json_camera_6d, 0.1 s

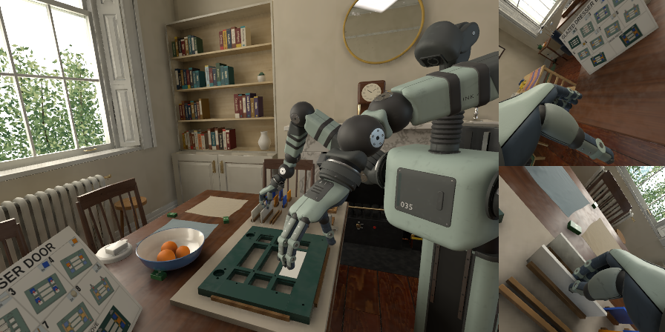R 80 191 1230, 6 97 23, -92 -4 40, 0, tips 13 35 105, 20 46 106, 5 46 105, -8 34 49. L 98 136 435, 6 97 23, 90 -15 42, 81, tips 13 10 103, 18 -89 104, 3 -89 105, -11 -90 102. Base. Camera 539, -6 -97 -23
{"right": {"position": [0.080, 0.191, 1.230], "rotation": [-0.395, 0.228, -0.890, -0.917, -0.040, 0.397], "gripper": 0.000, "thumb": [0.013, 0.035, 0.105], "index": [0.020, 0.046, 0.106], "middle": [0.005, 0.046, 0.105], "ring": [-0.008, 0.034, 0.049]}, "left": {"position": [0.098, 0.136, 0.435], "rotation": [-0.439, -0.178, 0.880, 0.896, -0.151, 0.417], "gripper": 0.081, "thumb": [0.013, 0.010, 0.103], "index": [0.018, -0.089, 0.104], "middle": [0.003, -0.089, 0.105], "ring": [-0.011, -0.090, 0.102]}, "base": [0.000, 0.000, 0.000]}

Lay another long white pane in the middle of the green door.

{"right": {"position": [0.080, 0.181, 1.226], "rotation": [-0.395, 0.235, -0.888, -0.916, -0.028, 0.400], "gripper": 0.000, "thumb": [0.021, 0.079, 0.072], "index": [0.014, 0.022, 0.092], "middle": [0.003, 0.026, 0.091], "ring": [-0.008, 0.035, 0.047]}, "left": {"position": [0.098, 0.136, 0.435], "rotation": [-0.440, -0.180, 0.880, 0.896, -0.150, 0.417], "gripper": 0.081, "thumb": [0.013, 0.010, 0.103], "index": [0.018, -0.089, 0.104], "middle": [0.003, -0.089, 0.105], "ring": [-0.011, -0.090, 0.102]}, "base": [0.000, 0.000, 0.000]}
